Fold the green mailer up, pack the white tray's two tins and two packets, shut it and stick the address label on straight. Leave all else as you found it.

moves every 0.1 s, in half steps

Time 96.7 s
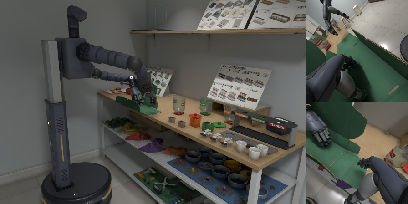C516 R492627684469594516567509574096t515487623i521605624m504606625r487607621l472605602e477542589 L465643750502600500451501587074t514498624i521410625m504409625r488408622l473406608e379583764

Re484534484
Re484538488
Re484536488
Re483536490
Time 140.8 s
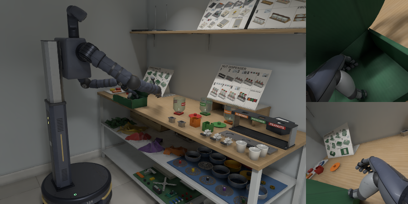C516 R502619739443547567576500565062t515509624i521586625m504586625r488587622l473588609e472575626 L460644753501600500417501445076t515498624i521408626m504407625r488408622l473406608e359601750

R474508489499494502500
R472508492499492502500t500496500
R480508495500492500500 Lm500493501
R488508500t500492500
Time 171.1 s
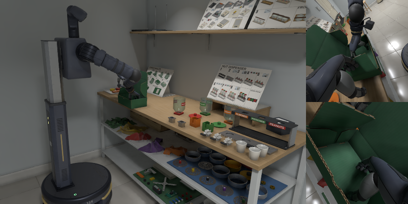C516 R461644744500600501548499588072t514503624i520589626m504591625r488592622l472594608e473567650 L433614777500600500424500565063t515492624i521414626m504416625r488413622l473412609e343544798

L536524479500524500500m500497501
L532534482500526500500
L527542486500524500500i500496500m500499500
L520548491500518500500i500495500
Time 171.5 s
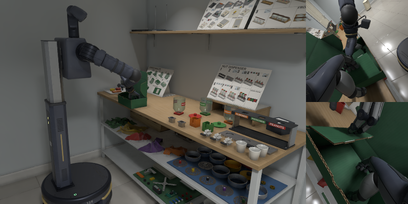C516 R461644744500600501548499588072t514503624i520589626m504591625r488592622l472594608e473567650 L440619772500600500437500577062t515492624i521417626m504414626r488413622l473412609e354549795

L510552495
L504552500i501496500e514518492
L500552507i500499500
L499540509i500501500
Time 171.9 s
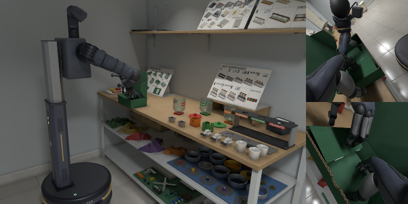C516 R461644744500600501548499588073t514503624i520589626m504591625r488592622l472594608e473567650 L441630771501600500441501581065t515492624i521412626m504414625r488413622l473412609e357554793

L499522506i500502500
hold
L501506505501500503500
hold
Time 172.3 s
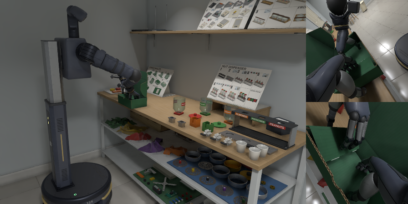C516 R461644744500600501548499588073t514503624i520589626m504591625r488592622l472594608e473567650 L441633771500600500441500581065t515492624i521413626m504412625r488413622l473412609e357555792

Lm501501501
Li500502500
L501510505t500495500i500499500m501500500r500505500l500502500
L501518510i500499500m500500499
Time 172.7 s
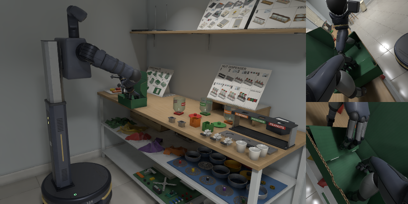C516 R461644744500600501548499588073t514503624i520589626m504591625r488592622l472594608e473567650 L441633771500600500441500581064t515492624i521413625m504412626r488414622l473413610e357555792

L499526513t500495500r500505500
L498528515t500496500m499500500r500500499
L498528515500502500500t500496500r500499500
L496528514t499496500r500499500l499495498
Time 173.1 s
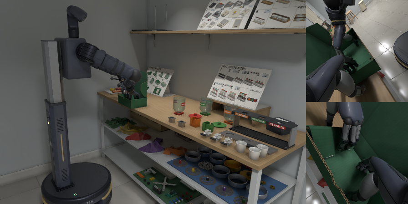C516 R461644744500600501548499588073t514503624i520589626m504592625r488592622l472594608e473567650 L440638774500600500442500581059t516486624i521412625m504412625r488416621l474417611e357558791

L497522512t499497500l499492498
L499514509t500497500
L502508508t500497500
L502504508t500497500r500501500
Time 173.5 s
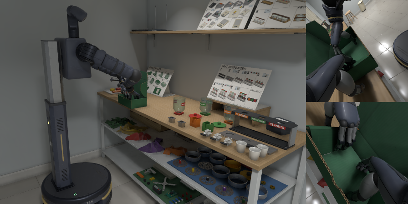C516 R461644744500600501548499588073t514503624i520589626m504592625r488592622l472594608e473567650 L439640775500600500442500582055t515482624i521412625m504412625r488415621l473410609e357559791

L500504507t500497500
L500504507r500501500
L500504507t500498500r500501500
L500504507t500498500
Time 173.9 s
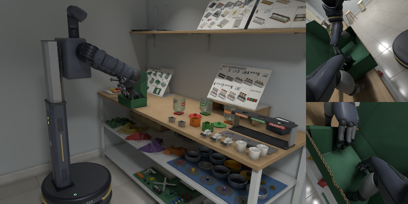C516 R461644744500600501548499588073t514503624i520589626m504592625r488592622l472594608e473567650 L439640776500600500442500582053t515479624i521411625m504412625r488414621l473409609e357559791

L500504507t500498500r500501500
L500502507t500498500r500501500
L500502507t500498500i499500500r500501500
Lt500498500i499500500m501500500r500501500
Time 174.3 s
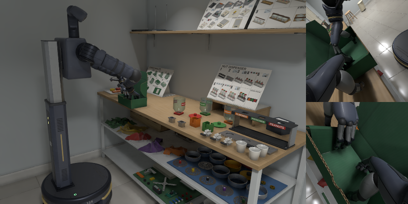C516 R461644744500600501548499588073t515503624i520589626m504592625r488592622l472594608e473567650 L438640776500600500442500582052t515477624i521411625m504411625r488413621l473409609e356559791

Lt500498500i500501500
Li501500500r500501500
Lt500498500
hold
Lt500498500r500501500
hold
Lt499498500
Lm499500500
Lt500498500
Lt500498500
L501504505
Lt500498500
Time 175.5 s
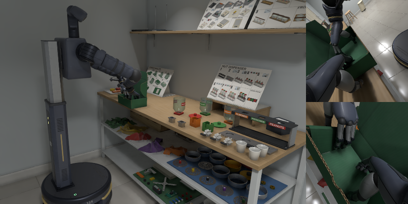C516 R461644744500600501548499588073t515503624i520589626m504592625r488592622l472594608e473567650 L438640777500600500442500582046t515470624i521409625m504409625r488411621l473409609e356559791

Lr500501500
Lt500498500
L501504505
hold
Lt500499500
L501504505t500500499i499503500
L500504507t501489496i499509501m500505500r500503501l500501500
Lt502476490i499517500m501509499r500505500
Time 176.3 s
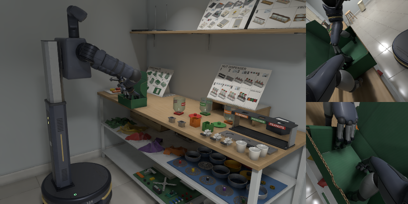C516 R461644744500600501548499588073t515503624i520589626m504592625r488592622l472594608e473567650 L438640777500600500442500582038t516463622i521410626m504410625r488411622l473410609e356559791

Lt504470485i500522499m501511499r500506500l500502501
Lt503479489l499503501
Lt502488494i500520498m500510499r500506500
Li499520498l500501500
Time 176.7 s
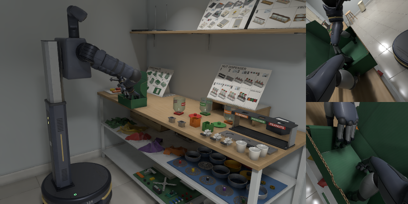C516 R461644744500600501548499588073t515503624i521589626m504592625r488592622l472594608e473567650 L438640776501600500442501582019t517448617i521415626m504414625r488415621l472413610e356559791

Lt501488494i499521498m500510499
Lt501486493i499520497m500510498r500505500l500501500
Lt502486493m500509499r500505500
Lt502486493i500518497r500505500
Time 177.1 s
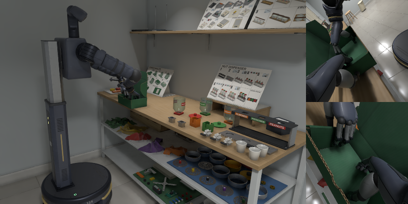C516 R461644744500600501547499588073t515503624i520589626m504592625r488592622l472594608e473567650 L438640777500600500442500581008t517445616i521423625m504421624r488420622l472414610e356559791

Lt502486493i500517497m500507499r500505499
Lt502487493i500514497m500506499r500505499
hold
Lt502486492i499515497m500506499r500504500
hold
hold
Lt502485491r500504500
Li500515497m500506498
hold
Li500516497m500507498r501505499
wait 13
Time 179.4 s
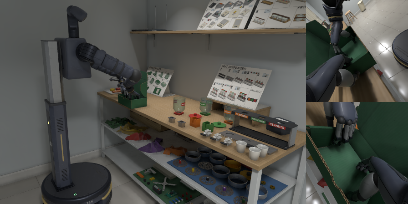C516 R461644744500600501548499588073t514503624i520589626m504591625r488592622l472594608e473567650 L437640777500600500442500582004t517443617i521425625m504424624r488424622l472414610e356559791

R501492491497500501500
R501452491500502500500e519472484 Lt500491495i500511498m501505499r500504499
R502414501504502500500t500499500i500501499e526454488 Lt500496499i500508499m501503500r500503499
R493408500504500500500e522456490 Lt499499500i500506499m500502500r500502500l500499500
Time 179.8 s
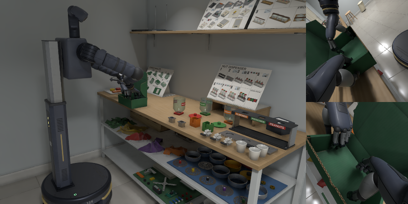C516 R461634743500600502548498588074t515503624i521591626m504592625r488592622l472594608e477562648 L438640778500600499442501582005t517444618i521425625m505424625r488424621l472414610e356559791

R467426508509500501500i500501500e509476501 Lt499501501i499505500m500501500r500501500
R440450522512500503500 Lt499499500i499504500
R422476528513500501500 Lt499499500i500503500l500499500
R414494530513500501500 Lt500499500
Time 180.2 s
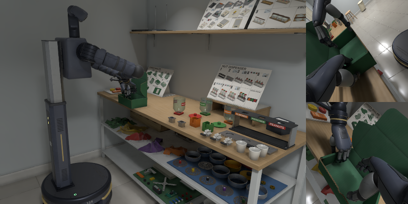C516 R450622747499599511548491587075t515502624i521592626m504592625r488592622l472594608e476561650 L438640777500600500442500582007t516446619i521425626m504424625r488425621l472413610e356559791

R412500531515500502500
R413504529516500500500e464538537 Lt500499500l500499500
R425522525513500501500e463540531 Ll500498499
R441540521511500502500e462542521 Lm500502500
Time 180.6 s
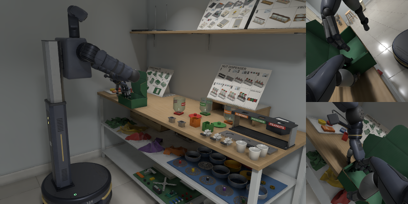C516 R431623754498598521549482586075t515502624i521592626m504592625r488592622l472594608e468570657 L438640778500600500442500581007t516447620i521425626m504424625r488425621l472412609e356559791

R468540511e473532510 Lt500497499i500502500r500501500
R492528502503500499500e488518500 Lm500502500l499497499
R502528497e493512496 Lr500501500
R504534498 Lt501496499
